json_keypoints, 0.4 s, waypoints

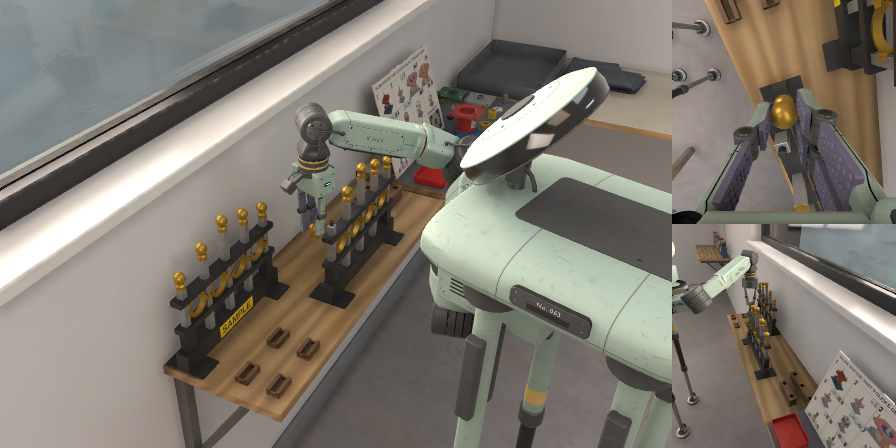R 626 -8 235, 0 1 -100, 100 -6 0, 23. Base. Camera -304 933 1096, 57 -62 -55, -74 -68 0
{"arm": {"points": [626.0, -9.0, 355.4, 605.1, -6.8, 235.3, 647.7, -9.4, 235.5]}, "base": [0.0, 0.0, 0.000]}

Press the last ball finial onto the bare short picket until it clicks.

{"arm": {"points": [623.1, -48.4, 386.8, 612.7, -50.0, 266.9, 632.7, -45.4, 266.8]}, "base": [0.1, -0.2, 0.000]}
